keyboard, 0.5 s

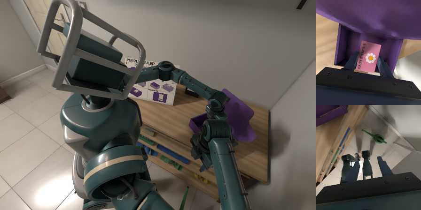R 169 534 230, 0 100 0, 33 1 -94, 52. L 341 635 500, 25 96 12, 42 0 -91, 54. Base. Camera 776, 2 71 71, 100 -3 0

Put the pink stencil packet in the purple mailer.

L> f18 s3 x3
